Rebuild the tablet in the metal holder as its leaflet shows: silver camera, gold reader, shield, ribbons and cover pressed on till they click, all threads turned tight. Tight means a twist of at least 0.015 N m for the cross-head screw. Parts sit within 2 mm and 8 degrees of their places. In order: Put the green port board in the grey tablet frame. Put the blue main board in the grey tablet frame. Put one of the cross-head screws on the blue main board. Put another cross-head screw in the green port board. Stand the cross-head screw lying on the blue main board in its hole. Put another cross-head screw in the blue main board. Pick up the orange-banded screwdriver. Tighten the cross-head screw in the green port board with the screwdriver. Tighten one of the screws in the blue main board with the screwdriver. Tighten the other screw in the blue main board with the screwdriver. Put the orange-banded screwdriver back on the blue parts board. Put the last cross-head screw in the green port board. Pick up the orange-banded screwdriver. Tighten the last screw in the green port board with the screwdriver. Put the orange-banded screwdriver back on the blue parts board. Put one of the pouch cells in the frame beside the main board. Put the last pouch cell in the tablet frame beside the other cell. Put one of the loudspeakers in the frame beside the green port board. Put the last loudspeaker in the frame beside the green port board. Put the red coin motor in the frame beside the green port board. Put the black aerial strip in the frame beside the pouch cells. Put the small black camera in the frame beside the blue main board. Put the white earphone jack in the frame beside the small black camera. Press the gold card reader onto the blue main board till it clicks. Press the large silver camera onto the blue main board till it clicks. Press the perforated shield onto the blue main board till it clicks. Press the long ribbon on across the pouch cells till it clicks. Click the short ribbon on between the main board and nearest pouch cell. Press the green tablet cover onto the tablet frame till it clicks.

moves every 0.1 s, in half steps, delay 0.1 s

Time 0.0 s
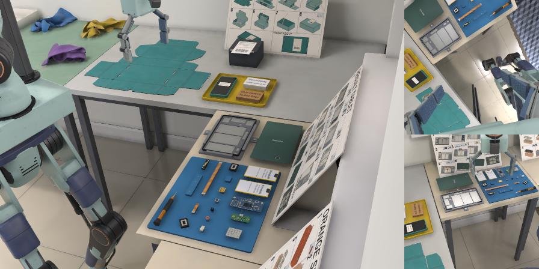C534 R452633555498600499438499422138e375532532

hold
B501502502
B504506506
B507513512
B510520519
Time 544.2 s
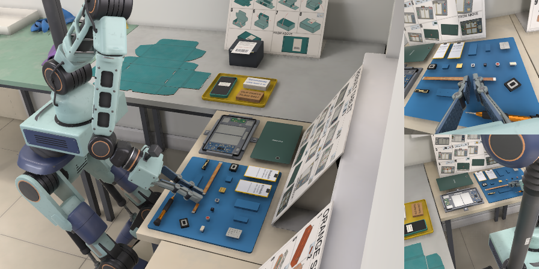C534 R481706479579561493491499400010e442581510

hold
hold
hold
hold
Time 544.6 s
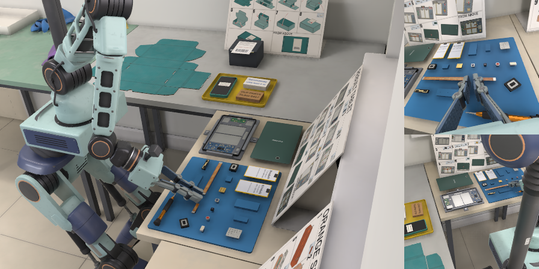C534 R481706479579561493491499400010e442581510

hold
hold
hold
hold
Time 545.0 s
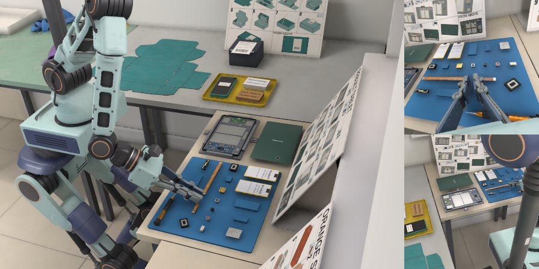C534 R481706479579561493491499400010e442581510

hold
hold
hold
hold
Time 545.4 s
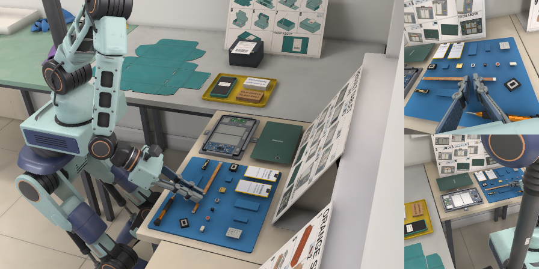C534 R481706479579561493491499400010e442581510

hold
hold
hold
hold
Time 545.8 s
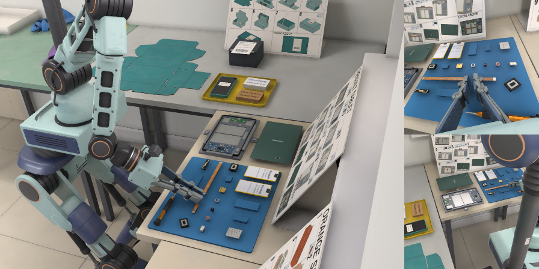C534 R481706479579561493491499400010e442581510

hold
hold
hold
hold
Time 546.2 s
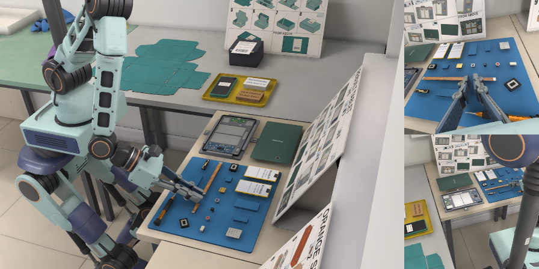C534 R481706479579561493491499400010e442581510

hold
hold
hold
hold
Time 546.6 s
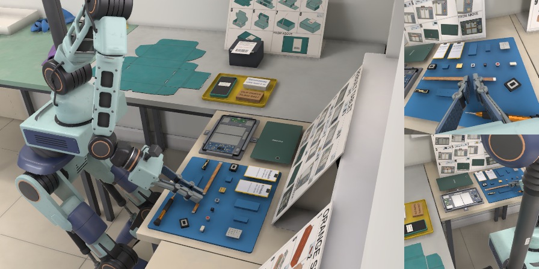C534 R481706479579561493491499400010e442581510

hold
hold
hold
hold
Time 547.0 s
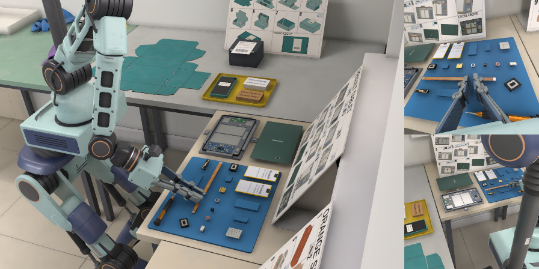C534 R481706479579561493491499400010e442581510

hold
hold
hold
hold
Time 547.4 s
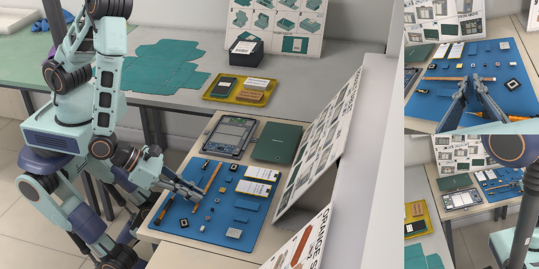C534 R481706479579561493491499400010e442581510

hold
hold
hold
hold
